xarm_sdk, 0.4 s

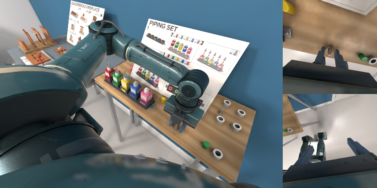R 287 -326 242, 0 0 -100, 0 -100 0, 110. L 353 112 18, 0 0 -100, 3 -100 0, 31. Base. Camera 90 54 432, 52 47 -72, 67 -75 0
right.set_servo_cartesian([287.2, -326.2, 242.1, 180.0, -0.2, 0.0])
right.set_gripper_position(850)
left.set_servo_cartesian([353.3, 111.6, 17.8, 179.9, 0.1, 1.9])
left.set_gripper_position(241)
base.move(0.0, 0.0, 0.0)

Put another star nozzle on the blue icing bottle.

right.set_servo_cartesian([287.4, -326.3, 241.9, 180.0, -0.2, 0.0])
left.set_servo_cartesian([353.1, 111.6, 18.0, 179.9, 0.1, 1.9])
left.set_gripper_position(94)
base.move(0.0, 0.1, 0.0)
